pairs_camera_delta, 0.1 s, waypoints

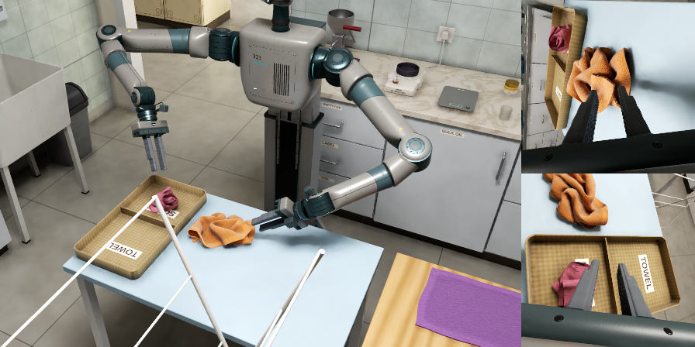R -363 -23 1878, 22 97 -3, -64 12 -76, 30. L -5 177 1816, -77 31 55, 62 52 58, 32. Base. Camera 2092, 0 -81 -59

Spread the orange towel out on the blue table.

R: position x=+1 y=+0 z=+0 rotation rx=-0.5 ry=-0.2 rz=-0.3 | L: position x=-10 y=+4 z=+7 rotation rx=+0.5 ry=-0.2 rz=+0.0 | base forward=+0 left=-1 turn_left=+0.0
